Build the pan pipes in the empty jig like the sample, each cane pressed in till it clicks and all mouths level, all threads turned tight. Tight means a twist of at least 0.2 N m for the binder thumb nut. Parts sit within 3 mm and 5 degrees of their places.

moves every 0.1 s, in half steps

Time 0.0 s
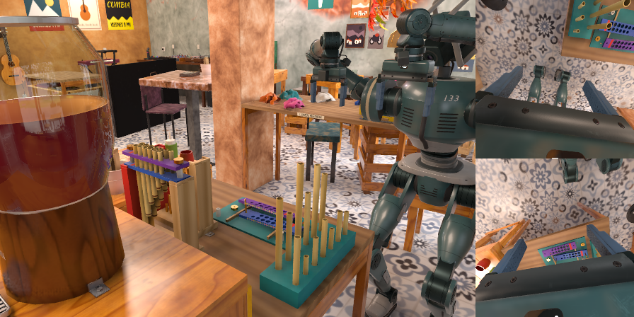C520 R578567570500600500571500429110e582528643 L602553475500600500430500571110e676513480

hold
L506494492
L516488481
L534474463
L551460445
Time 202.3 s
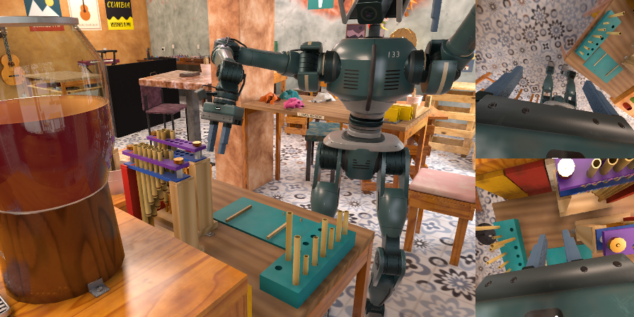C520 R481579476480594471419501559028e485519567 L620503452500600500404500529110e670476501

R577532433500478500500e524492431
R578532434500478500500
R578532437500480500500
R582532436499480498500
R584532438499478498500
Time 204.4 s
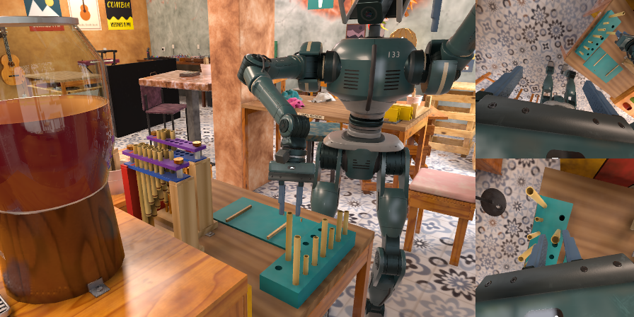C520 R528610442494594466403502522028e508530527 L620503452499600500404500529110e670476501

hold
hold
hold
R502500499500500500496
hold
R500500500500500500496
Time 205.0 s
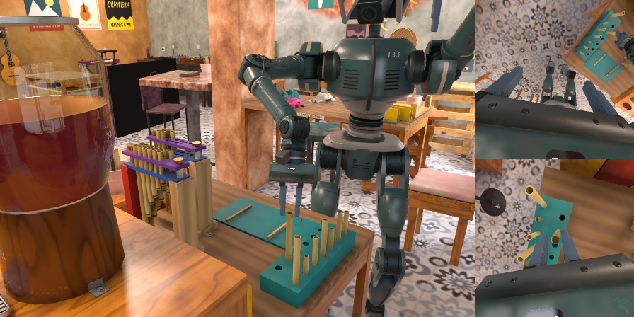C520 R528611442494594466403502522024e508531527 L620503452499600500404500529110e670476501

hold
R500500500500500500496
hold
R500500500500500500496
hold
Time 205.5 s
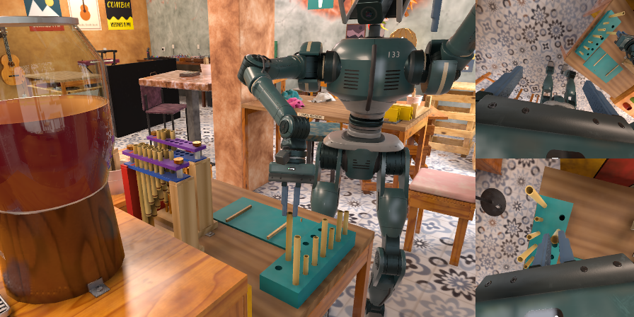C520 R528611443494594466403502522015e508531527 L620503452499600500404500529110e670476501

R500500500500500500496
hold
R500490500
R500474500
R500448500
R498420501
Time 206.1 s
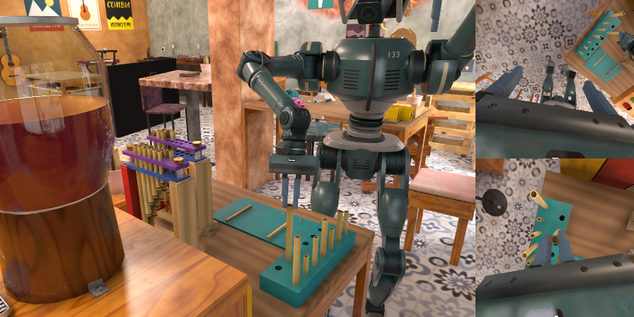C520 R528603442494594466402502522014e507528528 L620503452499600500404500529110e670476501

R494398502
R487392507502502499500
R477392512503506500500
R464398518501508502500e486450529
R454404525500510500500e482452537
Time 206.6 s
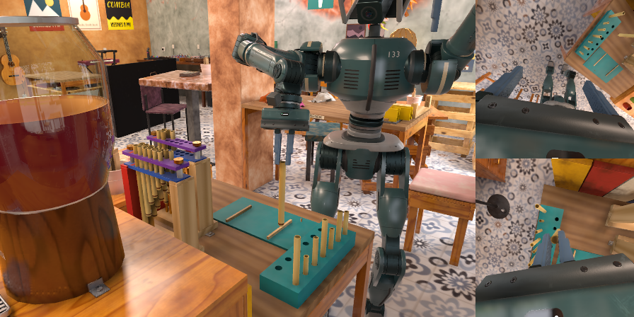C520 R522575446492594467403501526014e504515534 L620503452499600500404500529110e670476501

R443412533500514500500
R433420540500516500500
R426428545500518500500
R420438550500520500500
R416446555500520500500
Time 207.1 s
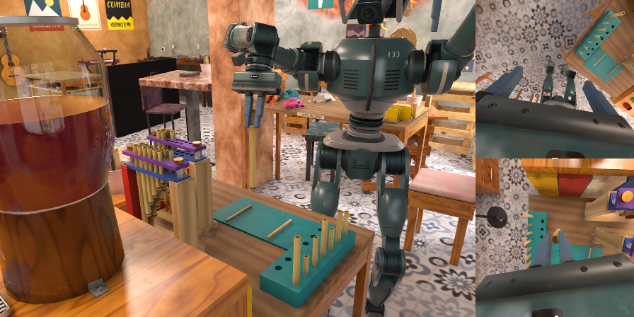C520 R503555457487594468409502541014e497508547 L620503452499600500404500529110e670476501

R414452559503520500500
R414456562503522500500
R416458562500522500500
R418460564500522500500e482492554
R417458566500522500500
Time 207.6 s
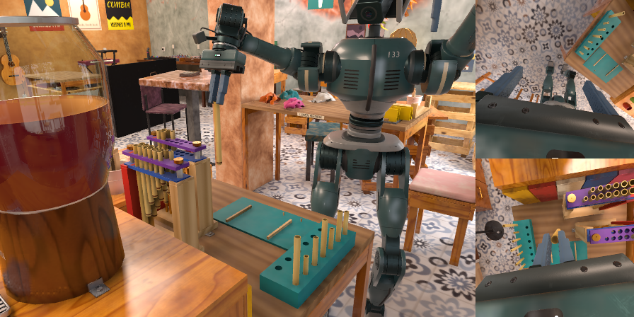C520 R481544473482594471418501558014e490506562 L620503452499600500404500529110e670476501

R420458570500522500500
R421458571501522502500
R422458570501522502500
R425458571500522500500
R426458575500522500500
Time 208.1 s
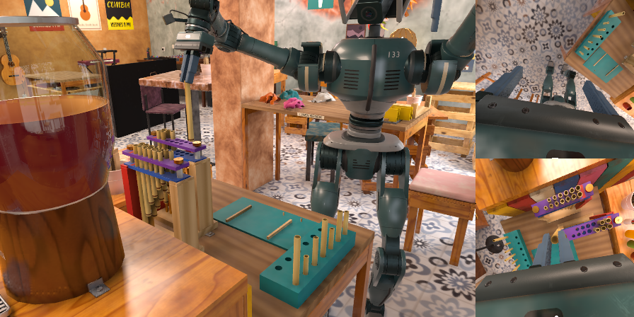C520 R460532492476594475431502573014e487507574 L620503452499600500404500529110e670476501

R426460579501522502500
R426464579501522502500
R431478579500522500500
R436496575500520500500e494510536
R451516559501516502500
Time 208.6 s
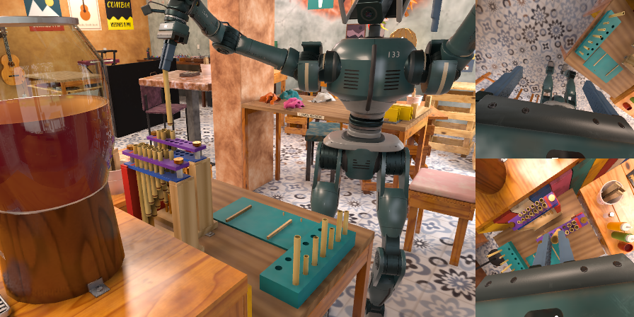C520 R441527513472594480446501584014e485509583 L620503452499600500404500529110e670476501

R473528534501510502500
R491528511
hold
R500504500
hold
hold
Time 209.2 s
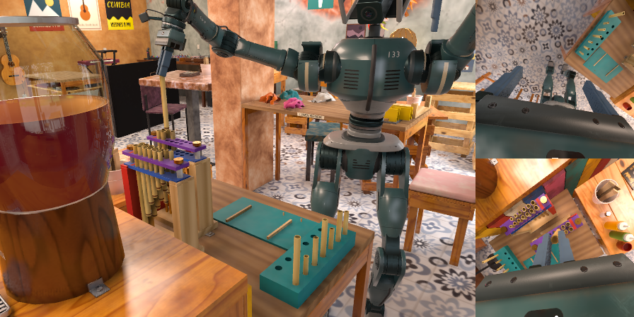C520 R439531515471594482449501586014e484512587 L620503452499600500404500529110e670476501

R500512500499500498500
R500526500
R500540500
R500548500
R500552500
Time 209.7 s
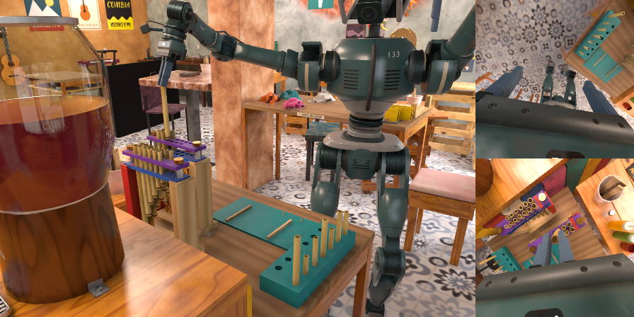C520 R439540515471594481449501586014e483516589 L620503452499600500404500529110e670476501

R500554500
R500554500
R500556500
R500568500
R500582500
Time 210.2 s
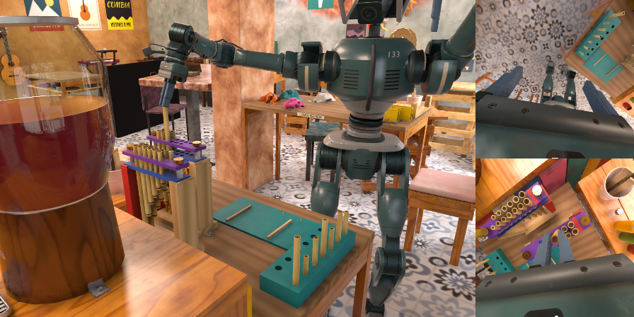C520 R439556515471594481449501586014e482523593 L620503452499600500404500529110e670476501

R500590500
R500586500
R500566500
R501542502
R501518502
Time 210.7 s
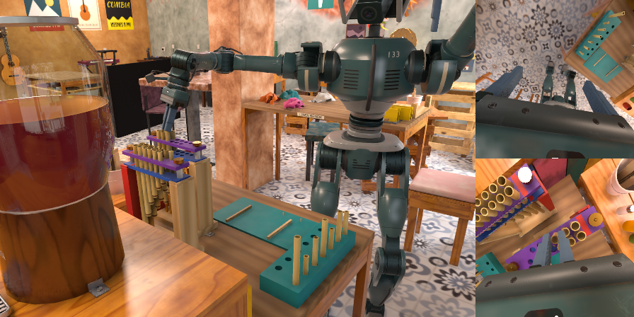C520 R439574515471594481449502586014e482528595 L620503452499600500404500529110e670476501

hold
R500500500
hold
R500500500500500500514
hold
hold
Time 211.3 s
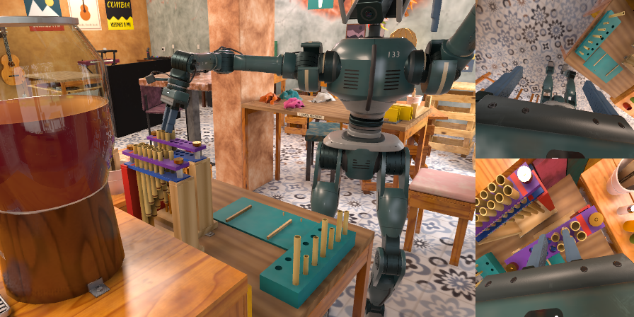C520 R439574515471594481449502586028e482529596 L620503452499600500404500529110e670476501

hold
R500498500
R500486497
R503474493500498500500
R516472471500494500500
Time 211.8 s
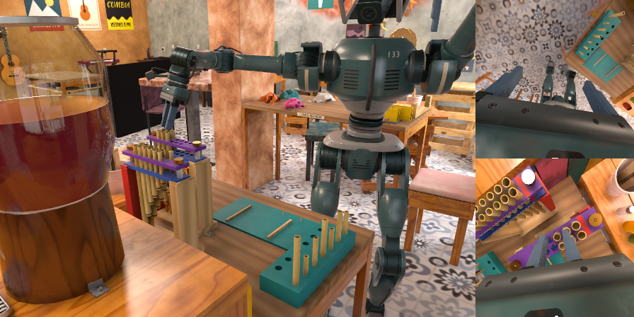C520 R440570514471594481448502586028e482528595 L620503452499600500404500529110e670476501

R532478448500488500500
R545492426500482503500
R554504414500480503500
R561508410498480501500e505472438
R563508409498480501500e509470437
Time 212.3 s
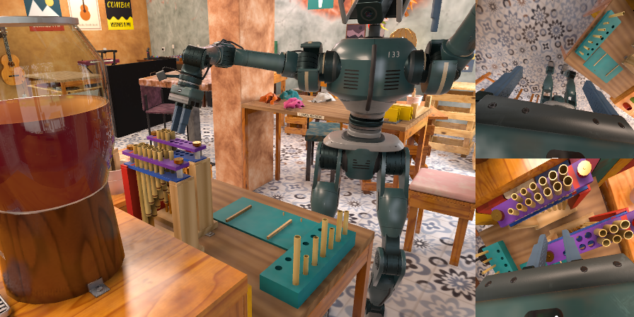C520 R452569496473593477437501577028e482521582 L620503452500600500404500529110e670476501

R564508410498478501500
R565510412498478501500
R567510415498478501500
R570508416497480502500
R572508414496480501500
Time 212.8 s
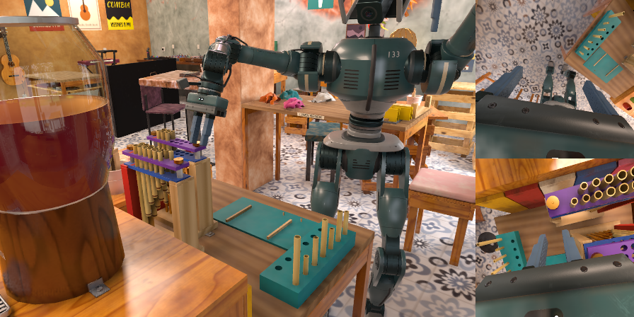C520 R471572471477593470422501562028e486517564 L620503452500600500404500529110e670476501

R573508416497480500500e529490430
R575508419498478501500
R575506422498480501500
R577508423498480501500
R580508423498480501500
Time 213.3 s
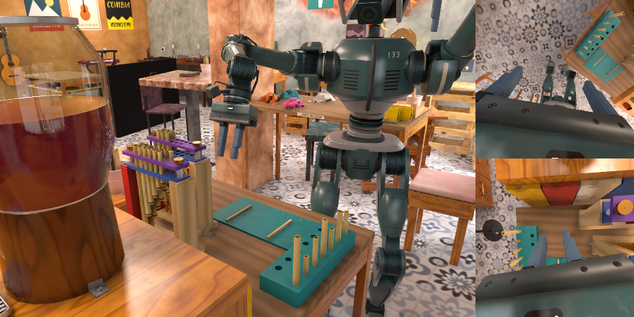C520 R492575450483592465411501546028e495516545 L620503452500600500404500529110e670477501

R581510428497480502500
R582512429496480501500
R582518432497480500500
R582526432498480501500
R581538438498482501500
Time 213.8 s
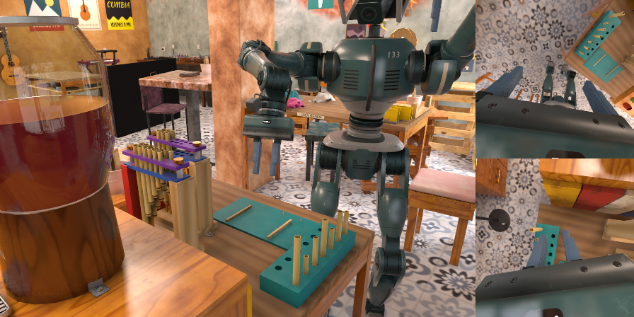C520 R514580432489592461405502530028e508520529 L620503452500600500404500529110e670477501

R577550443497482500500
R566566451497484500500
R555578461498488501500
R541588471498492501500
R527590483498494501500
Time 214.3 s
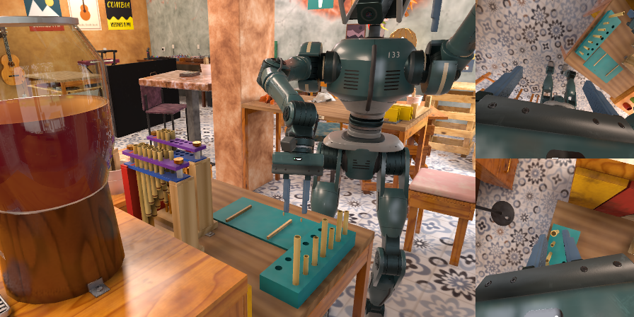C520 R529600421494591459402502519028e522533517 L620503452499600500404500529110e670477501

R511572492
R505546497
R502522499
hold
hold
hold
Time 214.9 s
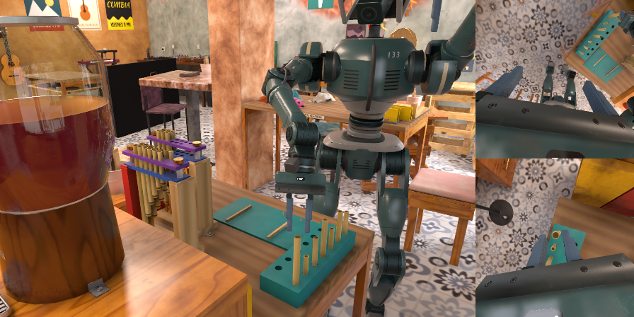C520 R530609421494591459402502518028e526540515 L620503452499600500404500529110e670477501

hold
hold
hold
R498500501
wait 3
R502510499
R502520499
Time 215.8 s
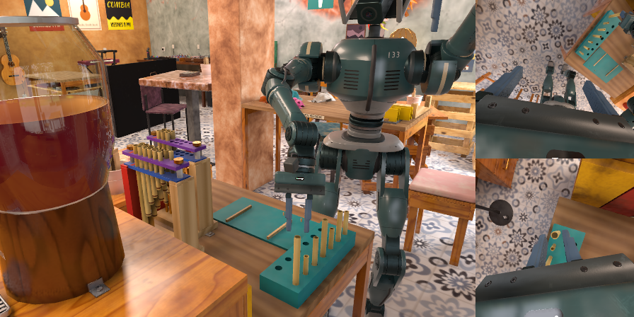C520 R529609421494591459402502518028e526540516 L620503452499600500404500529110e670477501

R500526500
R500522500
R500514500
R500504500
hold
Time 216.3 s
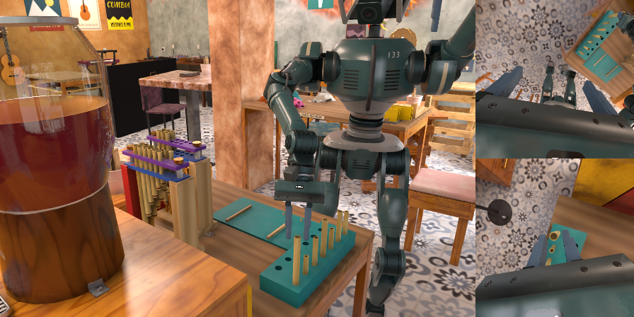C520 R530614421494591459402502518028e527543515 L620503452499600500404500529110e670477501

hold
R500500500500500500496
hold
R500500500500500500496
R500500500500500500496
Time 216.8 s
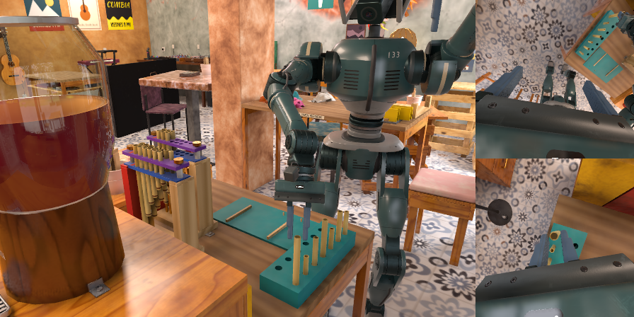C520 R530614421494591459402502518020e527543515 L620503452499600500404500529110e670477501

R500500500500500500496
R500500500500500500496
R500500500500500500496
R500500500500500500496
hold
R500500500500500500496
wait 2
R500498500
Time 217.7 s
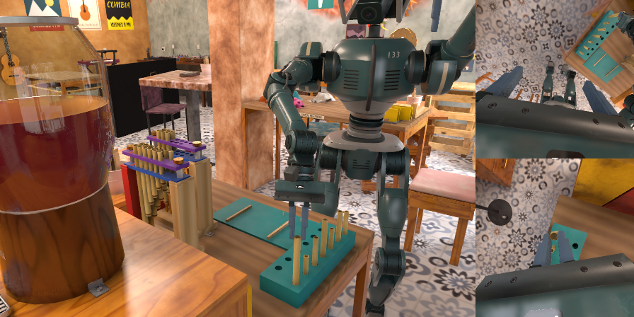C520 R530614421494591459402502518014e527543515 L620503452499600500404500529110e670477501

R500484500
R500466500
R498436501e485452503
R495412503
R485398510500502500500
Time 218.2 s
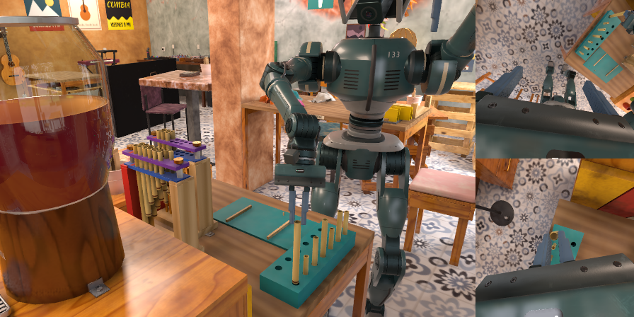C520 R529601421494591459402502518014e524534516 L620503452499600500404500529110e670476501

R475402520502506499500
R458406530499510498500
R449416542500512500500
R440426550500514500500
R433434555502516499500
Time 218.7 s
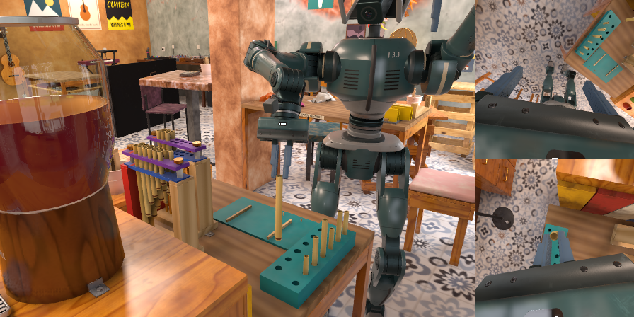C520 R518577430490591459404502527014e511519526 L620503452499600500404500529110e670476501

R430442560502516499500
R428446564500518500500
R428450568500518500500
R429454570502518499500
R429456570503518500500
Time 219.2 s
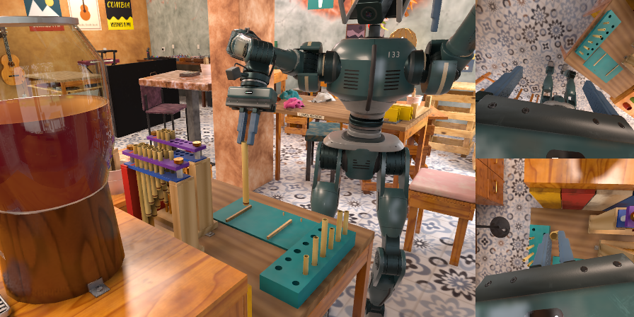C520 R499563447484591461409502542014e498512543 L620503452499600500404500529110e670476501

R431456572501518502500
R432456573500520500500
R434456576500520500500e473486569
R435456578502518499500e476488566
R438456579502518499500e479494564
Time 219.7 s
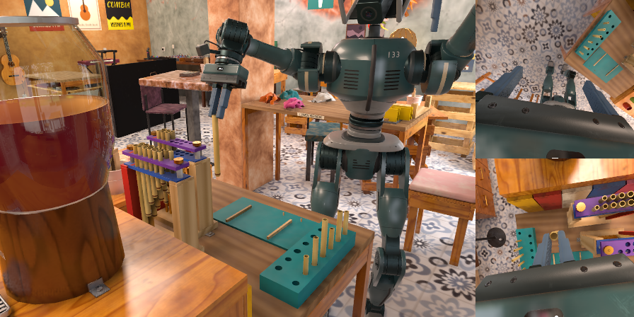C520 R481551466478591464417502556014e490508561 L620503452499600500404500529110e670476501

R438456579500520500500
R441456579501520502500
R442454581501520502500
R443454582500518500500
R443454582500518500500
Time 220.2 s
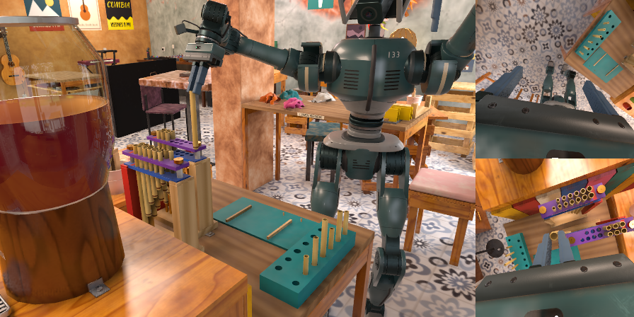C520 R465539488471591469429502570014e486510577 L620503452499600500404500529110e670477501

R446456583502520499500
R448458586503522500500
R449466588501520502500
R454484584500520500500
R459504573500518500500
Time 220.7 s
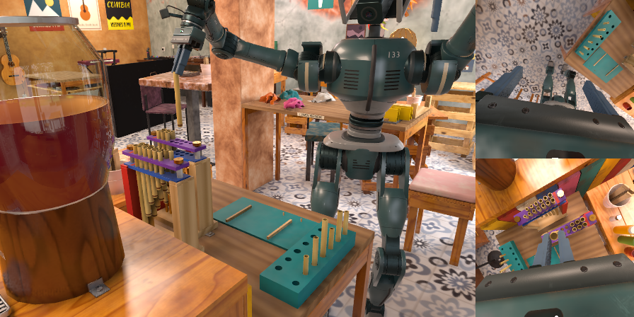C520 R451529511466591475443502582014e484514589 L620503452499600500404500529110e670477501

R475520547
R488528521501504502500
R496520505
R500508500
hold
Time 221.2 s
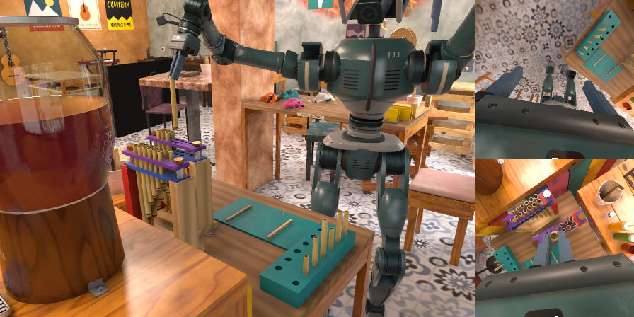C520 R448534517464590477447501585014e483520594 L620503452499600500404500529110e670476501

hold
R500516500
R500534500502500499500
R500548500
R500554500
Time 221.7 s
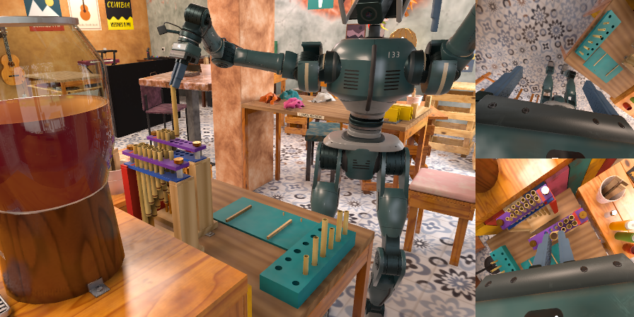C520 R448541517465591478447500585014e483522595 L620503452499600500404500529110e670476501

R501558502
R501562502
R500568500
R500576500
R500590500
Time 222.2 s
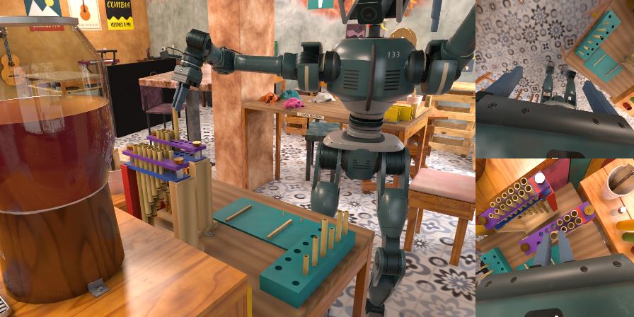C520 R448560517465591478447500585014e482529600 L620503452499600500404500529110e670476501

R500598500
R500580500
R500552500
R500522500
hold
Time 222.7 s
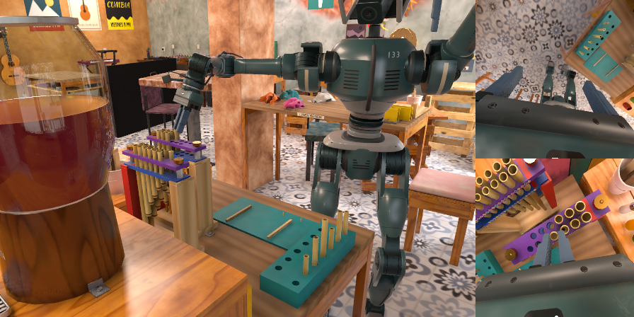C520 R448575517465591478447500585014e483533602 L620503452499600500404500529110e670476501

hold
hold
R500500500500500500514
hold
hold
hold
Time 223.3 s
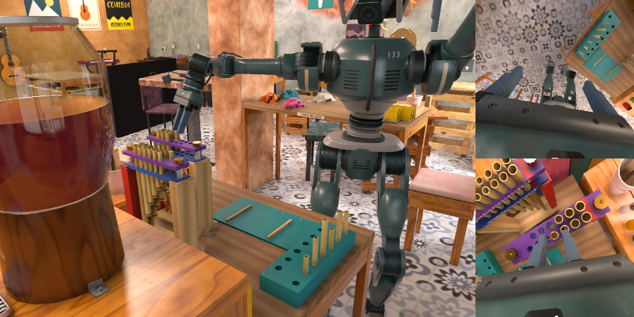C520 R448575517465591478447500585028e483533602 L620503452499600500404500529110e670476501

R500492500
R502478499
R509464489500496500500
R525456470500492500500
R544468451502486499500
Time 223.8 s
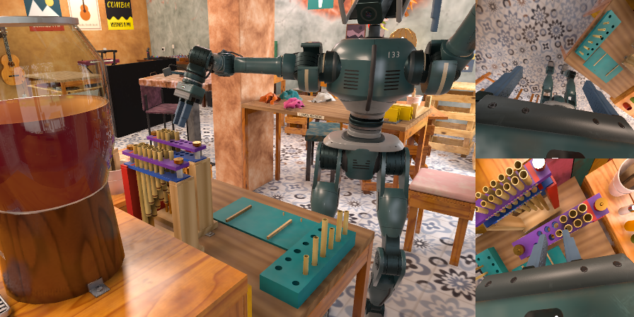C520 R449569516465591477446501584028e482531600 L620503452500600500404500529110e670476501

R563492433500480497500
R571514424500476497500e498464452
R574526425502476499500
R577532428502478499500
R579538431500478497500
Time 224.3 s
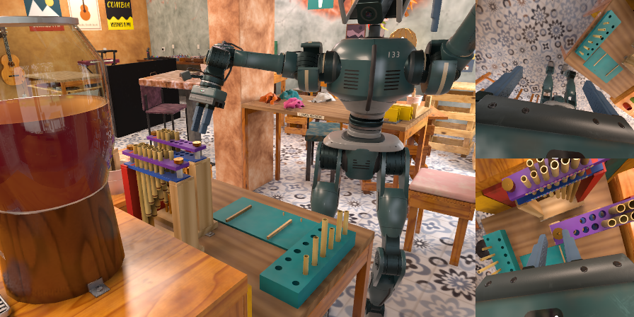C520 R469571496472592472429500571028e482523586 L620503452500600500404500529110e670476501

R577536433500476497500
R580534433500476497500
R581534435502478499500e513480429
R582534436502478499500e517484427
R584534438502476499500e521488426
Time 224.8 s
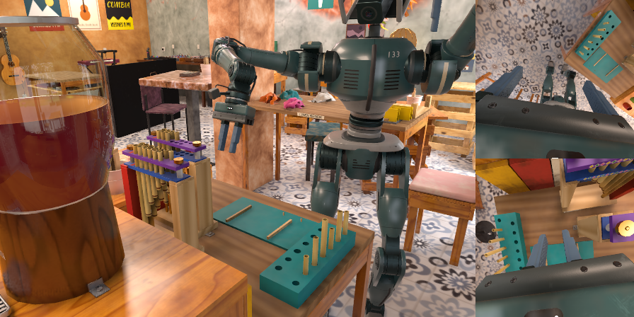C520 R490581479480593468416500555028e485518568 L620503452500600500404500529110e670476501

R585536440500476497500e524494427
R586536441500478497500
R588534445502478499500
R589534446502478499500
R590534448502478499500
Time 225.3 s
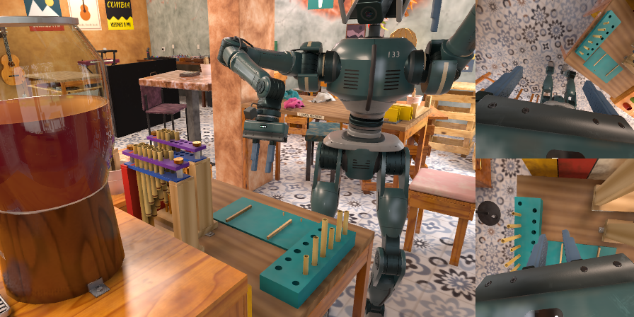C520 R514590463488594467407501536028e492518548 L620503452500600500404500529110e670476501

R590534451502478499500
R591534452502478499500e547512432
R591536455502478499500e549512438
R593538458502478499500
R588544462502478499500
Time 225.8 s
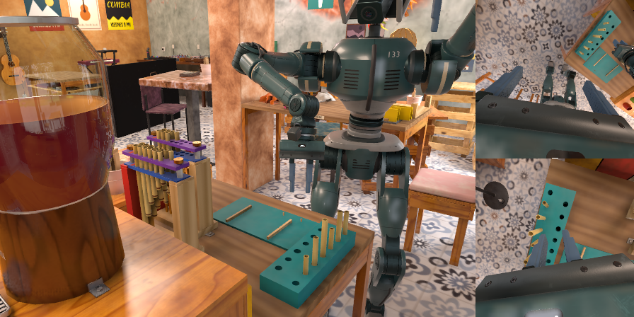C520 R538600451496594467401502517028e505523531 L620503452500600500404500529110e670476501

R580552468502480499500
R561552476500486500500
R535544487500492500500
R513528493
R502514499
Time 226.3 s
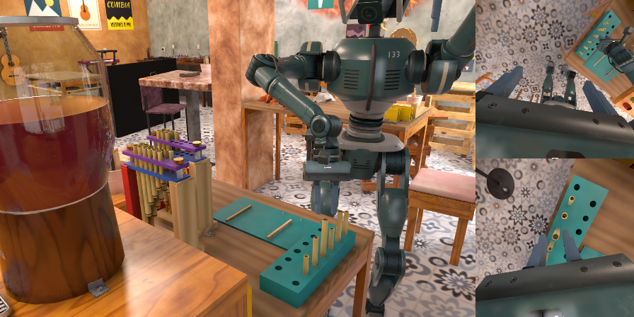C520 R551612446500595468400502506028e514531522 L620503452500600500404500529110e670476501

hold
hold
hold
R499508498
R500518500
R500524500
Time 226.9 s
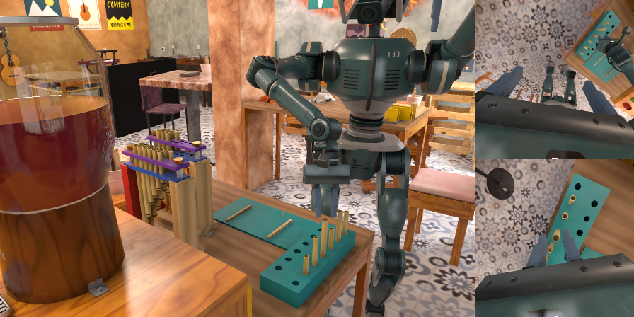C520 R552614446500595468400502506028e515532522 L620503452499600500404500529110e670476501

R500524500
hold
R500504500
hold
hold
R500500500500500500496
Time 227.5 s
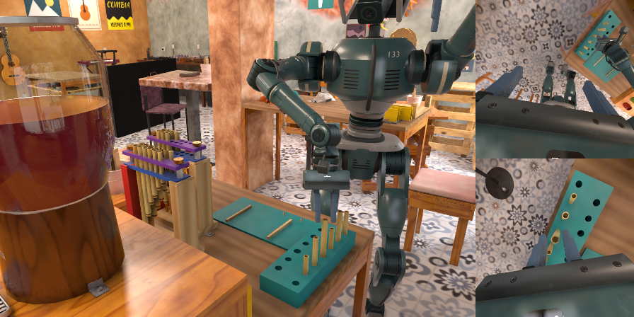C520 R551617446500595468400502506028e515534521 L620503452499600500404500529110e670476501

hold
R500500500500500500496
hold
R500500500500500500496
hold
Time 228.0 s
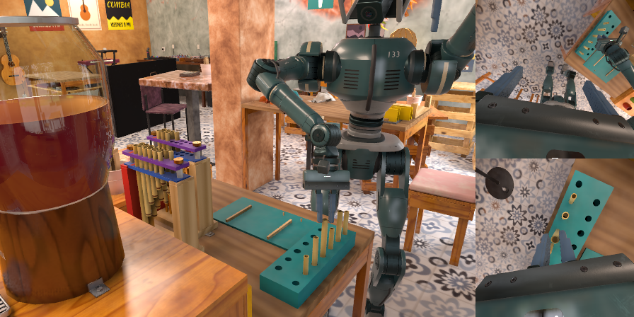C520 R551617446500595468400502506017e515534521 L620503452499600500404500529110e670476501

R500500500500500500496
hold
R500500500500500500496
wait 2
R500500500500500500506
R500492500
R500476500
